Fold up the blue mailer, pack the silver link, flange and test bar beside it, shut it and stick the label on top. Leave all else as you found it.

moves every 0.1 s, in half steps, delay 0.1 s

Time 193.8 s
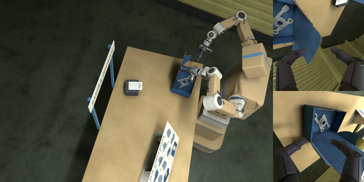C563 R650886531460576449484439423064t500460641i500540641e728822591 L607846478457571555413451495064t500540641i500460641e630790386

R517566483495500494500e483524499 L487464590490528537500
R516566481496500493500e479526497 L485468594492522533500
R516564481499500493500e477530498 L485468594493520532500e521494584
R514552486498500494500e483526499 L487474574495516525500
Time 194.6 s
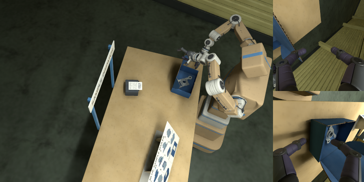C563 R655908526466576444480436426064t500460641i500540641e724832591 L602836506448560561440424525064t500540641i500460641e636787410

L502498499
R502500499 L502500499
R506514498 L503510497
R513526497 L505522496
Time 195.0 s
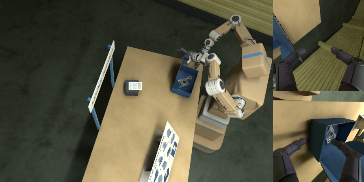C563 R655908526466576444480436426064t500460641i500540641e724832591 L602836507448560561440424524064t500540641i500460641e636787410

R510528497 L506530498
R506520498 L510530497
L521520490501500502500
L533510483503500503500
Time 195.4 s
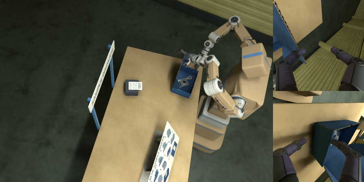C563 R657914526466576444480436426065t500460641i500541641e724835591 L604842507448560561440423524064t500540641i500460641e634789411

R502498496i500499500 L541508481502500506500
L540510482502500506500
L532516486502500506500i500494501
Ri500498501 L527520488502500506500i500492501
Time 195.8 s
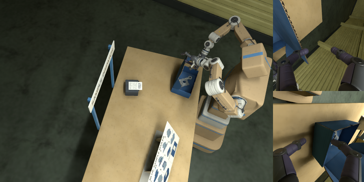C563 R657914526466575444480436426065t500459641i500541641e724836591 L612844503446556562443421522057t500540641i500467640e636787410

L528524487501500507500i500488502
L531528484501500507500i500483503
Ri500498500 L531534484501500507500i500478504
L525540486501500507500i500472505e512500532
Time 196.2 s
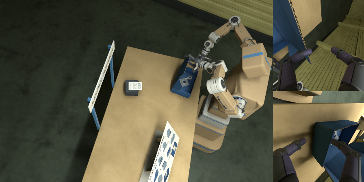C563 R657914526466575444480436426064t500459641i500541642e724836591 L617846501443553563447418521048t500541641i500476637e637786412

L519548489501500507500i500466505e511504538
L513550491i500463504
L509548495500500500500i500469501
L502544496499500496500i500481499
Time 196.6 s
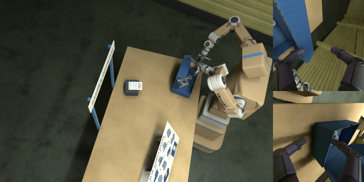C563 R657914526466575444480436426064t500459641i500541641e723836591 L621854499442550564450416520068t500541641i500456642e640787418

L493542498494500487500i500490499
L483540501490500479500i500498500
Ri500497500 L474542504487500469500i500502500
L468542506485500463500i500505500
